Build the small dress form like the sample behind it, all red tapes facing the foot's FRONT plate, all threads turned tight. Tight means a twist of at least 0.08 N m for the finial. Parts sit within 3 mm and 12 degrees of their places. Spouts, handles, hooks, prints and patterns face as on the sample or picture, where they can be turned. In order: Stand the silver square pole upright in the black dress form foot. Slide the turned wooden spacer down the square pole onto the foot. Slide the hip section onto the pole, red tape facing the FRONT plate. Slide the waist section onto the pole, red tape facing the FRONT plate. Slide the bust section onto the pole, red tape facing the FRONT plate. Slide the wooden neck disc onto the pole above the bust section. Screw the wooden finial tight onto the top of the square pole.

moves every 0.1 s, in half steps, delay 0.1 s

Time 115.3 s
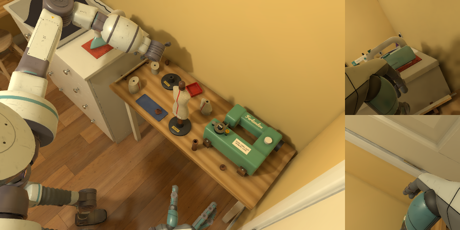C559 R521727303541488590591499458119t521486652i530630654m506630655e389800224 L459763510481594527566533433022t521463654i533421654m509421655e388666480

L500524496500498506500
L502522496500498506500e528502496
L502520496e526502496
L500520496500498504500e518502497
L500516496e518502497
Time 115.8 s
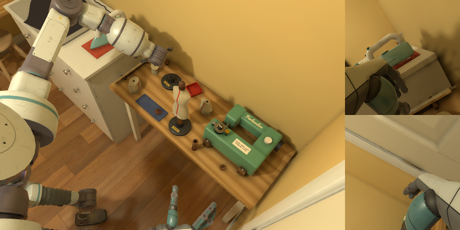C559 R521727303541488590591499458119t521486652i530630654m506630655e389800224 L458769509476593527566536434022t521463654i533421654m509421655e397664479

L502514496500500502500e516502497
L502512496500500502500
L500510496
hold
hold
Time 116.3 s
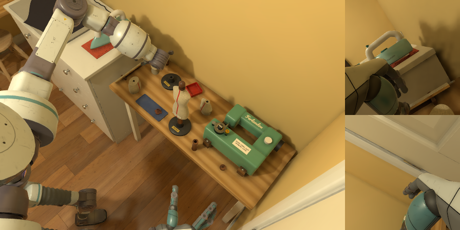C559 R521727303541488590591499458119t521486652i530630654m506630655e389800224 L459773508473593527565538434022t521463654i533421654m509421655e401665478

L500500500
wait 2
L496512504t500499500i500501501m500501500
L492524507498500500500
L485540515i500501500
L483550517498498500500
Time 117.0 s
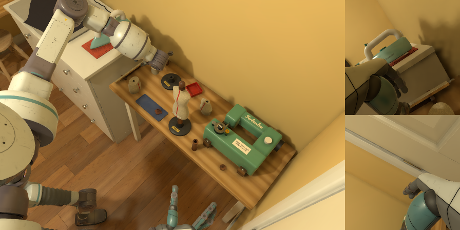C559 R521727303541488590591499458119t521486652i530630654m506630655e389800224 L458776509473593526565537434021t521463654i533421655m509422655e402666478

L483548515
L489534511
L492524507
L494520506
hold
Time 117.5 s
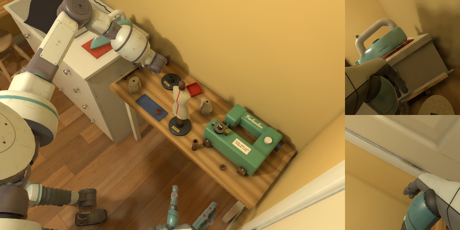C559 R521727303541488590591499458119t521486652i530630654m506630655e389800224 L454786512473593525566537435020t521462654i533422655m509422655e404669478

hold
Lt500497500i500503500m500504500
Lt500496500i500505500m500505500
L498506502t500496500m500505500
Lt500497500i500505500m500505500
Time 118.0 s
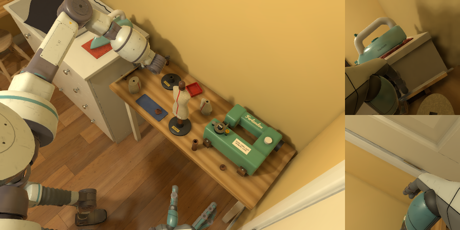C559 R521727303541488590591499458119t521486652i530630654m506630655e389800224 L454787513474593525566536434013t521458653i533424655m509425655e404669478

Lt500500501i500505500m500500499
Lt500498499i500502499m500502498
Lt501490497i499504498m500505497
Lt502482494i499507497m500509497
L498500500t502481493i498508497m499509497
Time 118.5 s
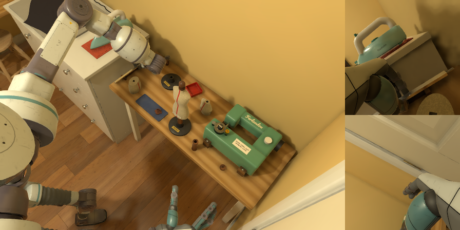C559 R521727303541488590591499458119t521486652i530630654m506630655e389800224 L454787513473593525566536434007t521455653i533428654m509428654e405669478

L500496500i498509497m499509497
L502488498t502482493m499510496e494500502
L502480496e488500503
L502470496e484494503
L506458496e482490503
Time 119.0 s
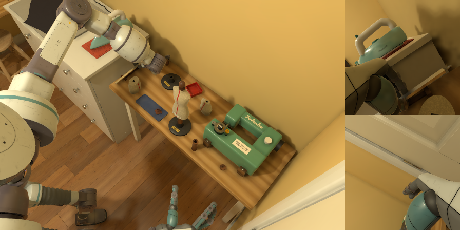C559 R521727303541488590591499458119t521486652i530630654m506630655e389800224 L454785512473593525566537434005t522454652i533429654m509429654e403669478

L506458494
L504470494e494486500
L500484498e504482496
Le508490497
hold
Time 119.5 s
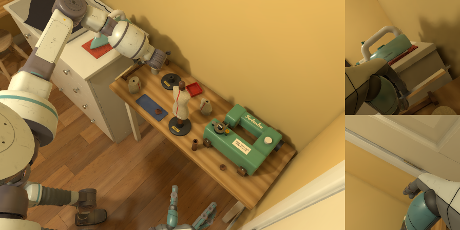C559 R521726303541488590591499458119t521486652i530630654m506630655e389800224 L455777511474593525566536434005t522454652i533429654m509429654e400665478

hold
hold
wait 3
Li499509497m499508497
hold
hold
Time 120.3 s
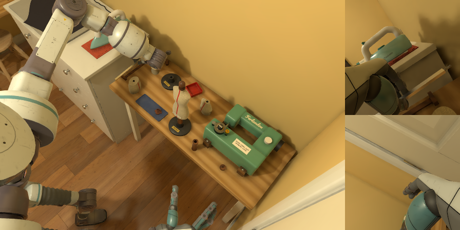C559 R521727303541488590591499458119t521486652i530630654m506630655e389800224 L455777511473593525566537434005t522454652i533429654m509429654e400665478

L504488496502500498500
L510474493504502494500e500478496
L519454483509502487500e503452490
L528434476513504481500e503432484
L532420470518504477500e489438487
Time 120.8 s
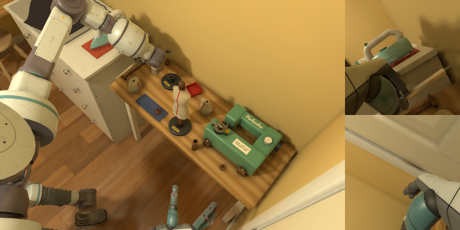C559 R521727303541488590591499458119t521486652i530630654m506630655e389800224 L457772510478593529567536435005t522454652i533429654m508429654e400660477

L534416466520504475500e493438484
L532422468520506473500e499430478
L532426470520506473500e497442480
L528434470520504473500t501481493e487464489
L526442472520504473500
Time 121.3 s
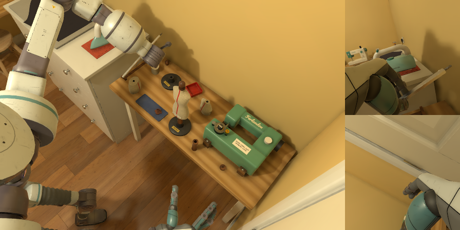C559 R521727303541488590591499458119t521486652i530630654m506630655e389800224 L468750502503589546572530437005t522454652i533429654m508429654e398643472

L526450476520506473500
L524456475520506473500
L524462475520506473500
L524466475520506473500e515478487
L524474477520506471500e529466478
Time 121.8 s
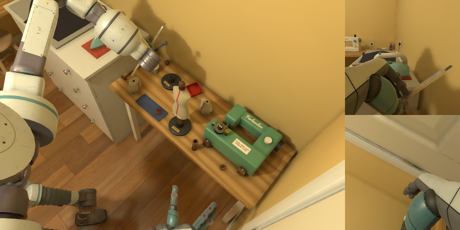C559 R521727303541488590591499458119t521486652i530630654m506630655e389800224 L475736496527575561576522439005t521454652i533429654m508429654e395638471

L524478477520506471500e531478482
L525484480520506473500e529498492
L525490482520506473500e541494487
L527498484520506471500e562486474
L531500482520506471500e574484467
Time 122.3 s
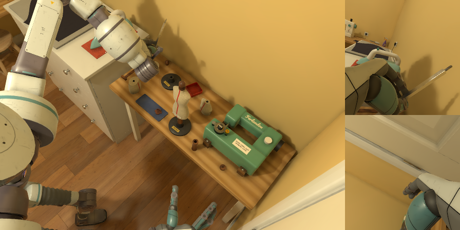C559 R521726303541488590591499458119t521486652i530630654m506630655e389800224 L483730491548552571577514438005t521454652i533429654m508429654e404633467

L535506482520506473500e580492465
L537510482520506473500e578512473
L537516484520506473500e580522473
L541518487520506473500e586522465
L543520487518506475500e580532469
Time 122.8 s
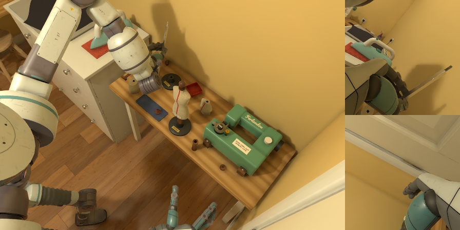C559 R521726303541488590591499458119t521486652i530630654m506630655e389800224 L493730486562523575576506435005t521454652i533429654m508429654e425633458

L541520487516504477500
L529516492511504483500
L516512495507504490500
hold
L500500498
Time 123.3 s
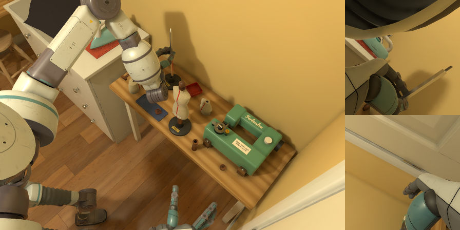C559 R521727303541488590591499458119t521486652i530630654m506630655e389800224 L502734484567502574574500433005t521454652i533429654m508429654e441642453

hold
hold
hold
L500504502500498500500
L498506500500498502500
L498508500500498504500
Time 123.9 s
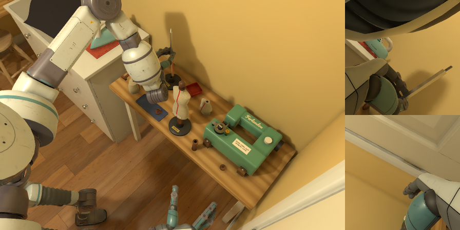C559 R521727303541488590591499458119t521486652i530630654m506630655e389800224 L502734484567502574574500433005t521454652i533429654m508429654e441643453

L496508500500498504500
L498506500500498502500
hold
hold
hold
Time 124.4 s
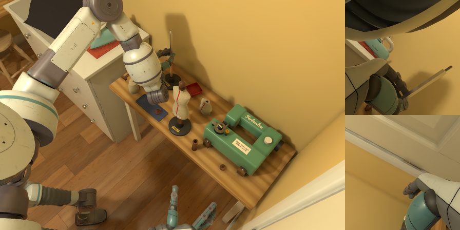C559 R521727303541488590591499458119t521486652i530630654m506630655e389800224 L502736484566503575575502434005t521454652i533429654m508429654e442644453

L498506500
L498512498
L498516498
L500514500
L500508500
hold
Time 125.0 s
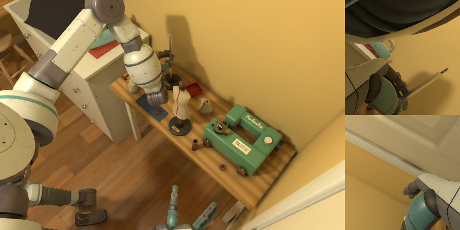C559 R521727303541488590591499458119t521486652i530630654m506630655e389800224 L501739484566503575575502434005t521454652i533429654m508429655e443646453

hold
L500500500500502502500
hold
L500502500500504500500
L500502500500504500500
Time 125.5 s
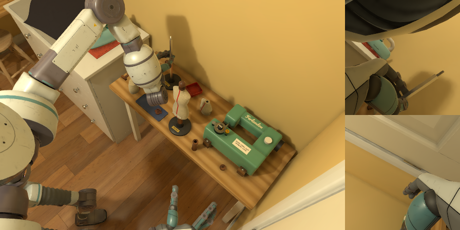C559 R521727303541488590591499458119t521486652i530630654m506630655e389800224 L501739483567504575574503433005t521454652i533429654m508429655e443646453

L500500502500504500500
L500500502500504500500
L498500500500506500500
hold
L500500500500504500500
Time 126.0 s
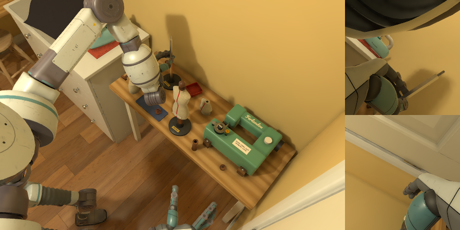C559 R521727303541488590591499458119t521486652i530630654m506630655e389800224 L501740483570504571571503430005t521454652i533429654m508429655e443645453

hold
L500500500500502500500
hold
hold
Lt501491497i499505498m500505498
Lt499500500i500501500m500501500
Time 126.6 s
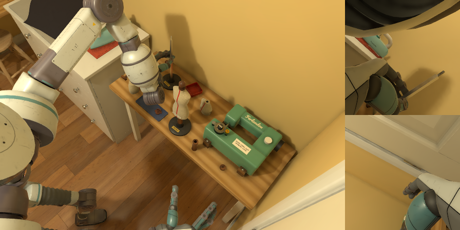C559 R521727303541488590591499458119t521486652i530630654m506630655e389800224 L501740483571504570570502429005t521454652i533429654m508429655e442644453

Lt500501500i500499500m500499500
hold
Lt500500499i500499500m500499500
Lt500501500i500499500m500499500
Lt500505500i500495500m500494500
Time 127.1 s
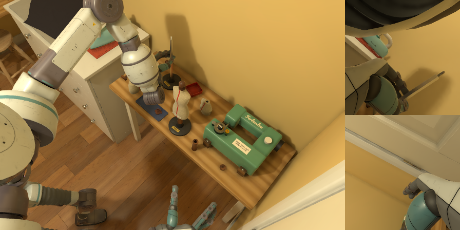C559 R521727303541488590591499458119t521486652i530630654m506630655e389800224 L501740483571504570570502429009t521456652i533427655m509427655e442644453

Lt501507501i500494500m500493500
Lm500495500
Li500498500
L496500498t500503500i500498500m500498499
L491500491t500505500i500495500m500495499
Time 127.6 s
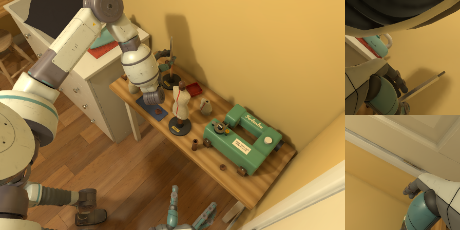C559 R521727303541488590591499458119t521486652i530630654m506630655e389800224 L501740483571504570570502429022t521463653i533421655m509421655e442644453

L481500483t500506500i500494500m500494500
L474498474
L472498472
L477498476
L487500487
